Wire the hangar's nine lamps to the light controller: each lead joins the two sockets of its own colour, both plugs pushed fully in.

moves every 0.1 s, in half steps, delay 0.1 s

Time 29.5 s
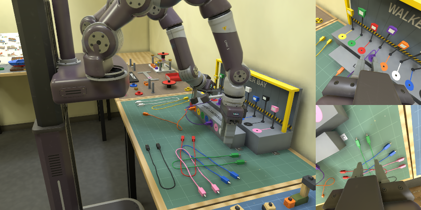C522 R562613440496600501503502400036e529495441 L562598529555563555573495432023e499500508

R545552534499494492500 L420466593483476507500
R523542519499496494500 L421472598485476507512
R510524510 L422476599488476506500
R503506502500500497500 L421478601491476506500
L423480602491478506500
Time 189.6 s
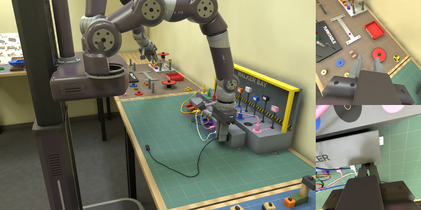C522 R562626464498600500529501404012e533506458 L493585644531574560589501454035e456484576

hold
hold
hold
R508498503
R500498500502500494512
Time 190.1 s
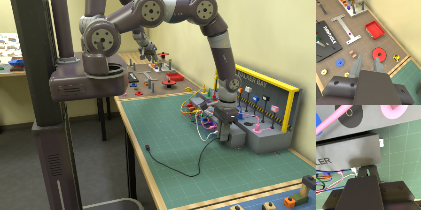C522 R563626464498600500529500404012e533506459 L493585644531574560589501454035e456484576

R497498500
hold
R496496499500498500500
R497494498
R500482497
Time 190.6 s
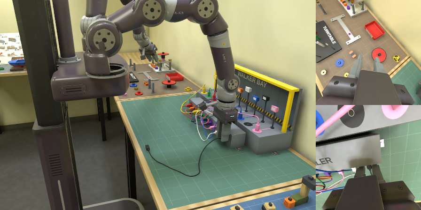C522 R563626465500600500529500404024e533505459 L493585644531574560589501454035e456484576

R497464498502502501500
R482444495509512504500
R463430486517522510500
R431434476528536520500
R403446471534548529500
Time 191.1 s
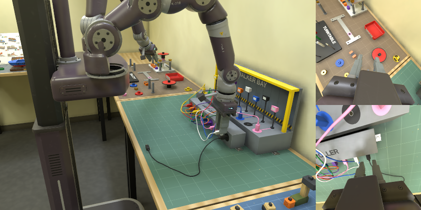C522 R557612463495599509517510402024e529491451 L493585644531574560589501454035e456484576

R388462472532556535500
R378476475525558537512
R373490482516560540500
R373500486510562541500
R375510493506564541500
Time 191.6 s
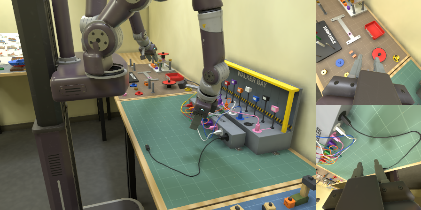C522 R527605456478590538460527412036e523486434 L493585644531574560589501454035e456484576

R381518499505564538500
R389526507507564535500
R399534512507564532500
R416540514509560529500
R438544515510550524500
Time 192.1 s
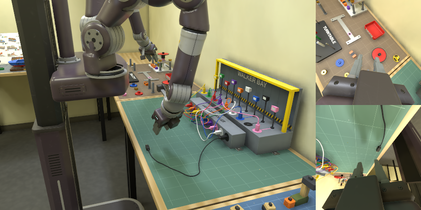C522 R497612457479580557412509454036e519500418 L493585644531574560589501454035e456484576

R458544512507534517500
R477538505505520511500
R490522503
hold
R498500499
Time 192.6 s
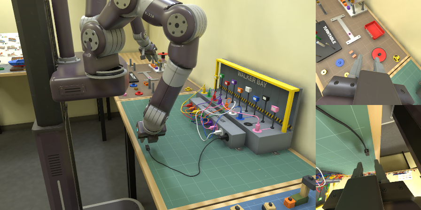C522 R490622459484574565403500476036e517513411 L493585644531574560589501454035e456484576

hold
R498502499500500500490
R497514498498500499500
R498526496496500499500
R498532496
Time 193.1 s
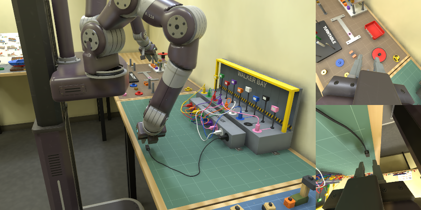C522 R489624459484575564403500476026e517515411 L493585644531574560589501454035e456484576

R500532497
R498524499
R498514499
R498506499 L498498499
hold
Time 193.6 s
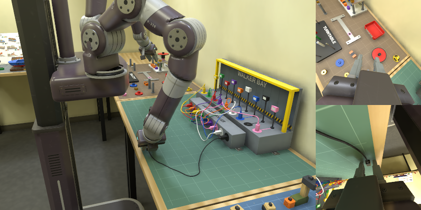C522 R489630458484575564403500476026e517521411 L493585644531574560589501454035e456484576

hold
R498498499500500500474
hold
hold
hold
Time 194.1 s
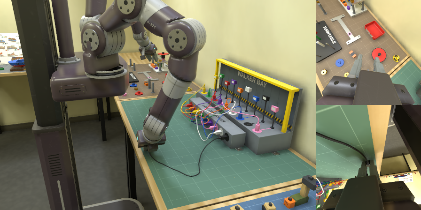C522 R489630458484575564403499476012e517521411 L493585644531574560589501454035e456484576

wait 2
R501480498498494496500
R508460499493486493500
R523438499485474487500
R543422501478460479500
R568418501472450473500
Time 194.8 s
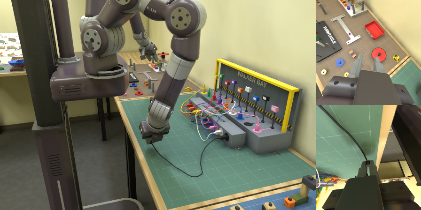C522 R495618458481584551410505458012e518502424 L493585643531574560589501454035e456484576

R588422504469444471500
R604432502467444467500
R614442502466446461500
R621450502467450457500
R626454506467454452500
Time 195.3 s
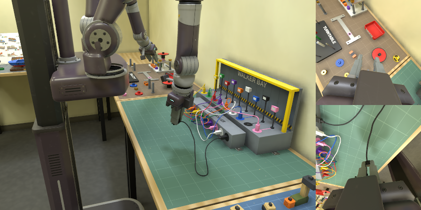C522 R523601459495599515445510417012e514475449 L493585644531574560589501454035e456484576

R629458508468456448500
R633460509469458446500
R634466511475462445500
R632472515480466445500
R628478520485468445500
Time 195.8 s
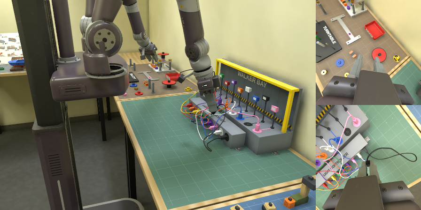C522 R559592463540591498484505401012e506476456 L493585644531574560589501454035e456484576

R624482522488468448500
R615492528491472450500
R601500530494476454500
R572508526498484469500
R545514522499492484500
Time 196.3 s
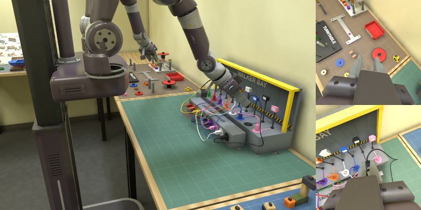C522 R587591471573568505508499400012e507494457 L493585644531574560589501454035e456484576

R524528517
R509544511
R492552504
R481550499
R483530496
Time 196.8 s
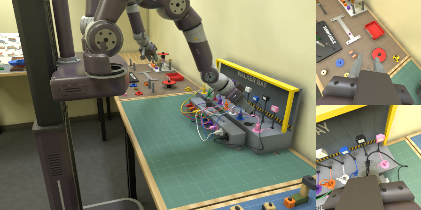C522 R589602474575566505509498400012e512504460 L493585644531574560589501454035e456484576

hold
hold
R497500498
hold
hold
hold
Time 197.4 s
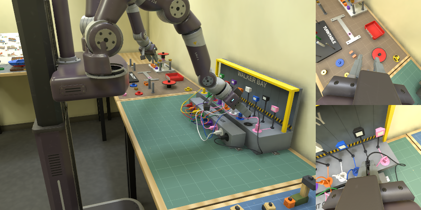C522 R589603474575566505509498400012e512505460 L493585644531574560589501454035e456484576

R500506493502498501500
R501514488
R501520491503498500500
R501520496
R500520497
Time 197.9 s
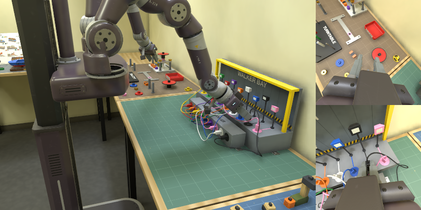C522 R589608473574567508510500401012e513508459 L493585644531574560589501454035e456484576

R498516499
R497522498
R497532498
R498526496
hold
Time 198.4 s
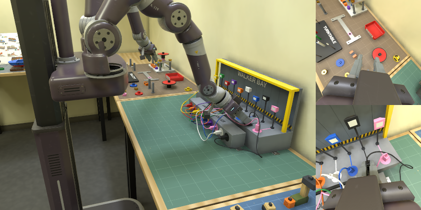C522 R589611473576565508510500401012e514512459 L493585644531574560589501454035e456484576

hold
R500522497
R500524497
hold
hold
R497512498
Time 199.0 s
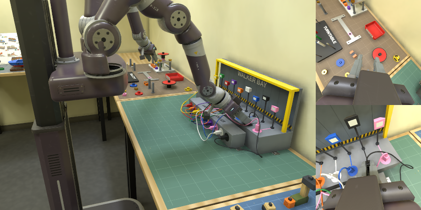C522 R589611473576564508510500401012e514513459 L492585644531574560589501454035e456484576

R496502499500500507512
R496500499
hold
R496494499
R494492498
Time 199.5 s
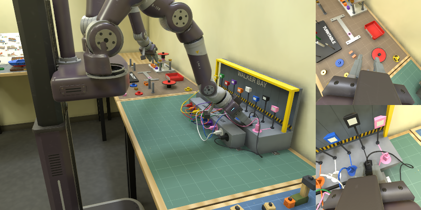C522 R589611473574566508510500401024e513511459 L493585644531574560589501454035e456484576

R482482497
R469466495500500503500
R467446491500500510500
R468430482501500520500
R464416465498500530500
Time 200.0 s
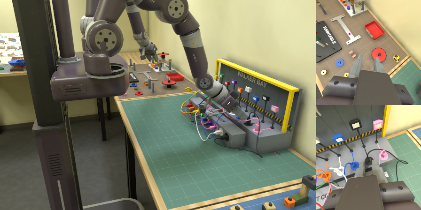C522 R583602472571570508511500401024e508498457 L493585644531574560589501454035e456484576

R457410450496500534500
R459418444492502526500
R464428440486504510536
R463434435477508484500
R459436430471510462500
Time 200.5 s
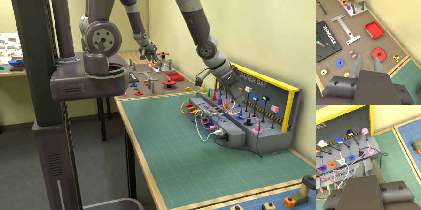C522 R573580459558581500509494401054e500473451 L493585644531574560589501454035e456484576

R451448438477508452500
R446468455491502454500e464506489
R449500481512494479500
R460526501528488505500
R474538506526488516500
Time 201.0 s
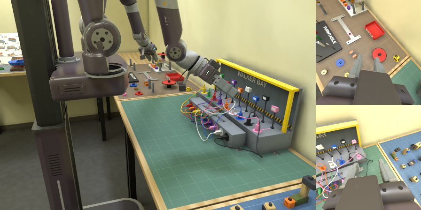C522 R560572448579561496504488401060e491473446 L493585644531574560589501454035e456484576

R483536503518492513500
R492522501510496507500
hold
hold
hold
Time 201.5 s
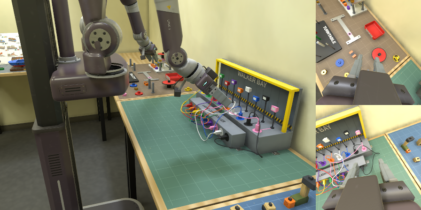C522 R558579449574566507510500400060e493474444 L493585644531574560589501454035e456484576

hold
hold
R498500499
hold
hold
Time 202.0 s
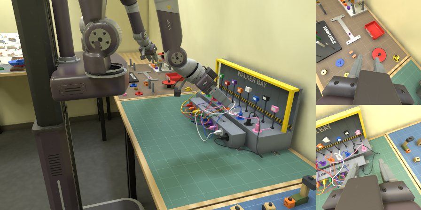C522 R558579449574567507510500400060e493474444 L493585644531574560589501454035e456484576

hold
hold
hold
hold
hold
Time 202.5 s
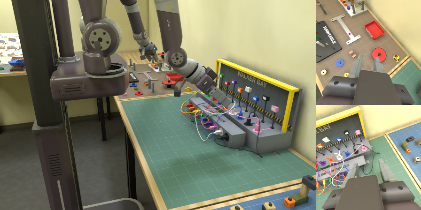C522 R558579449574566507510500400060e493474444 L493585644531574560589501454035e456484576

done
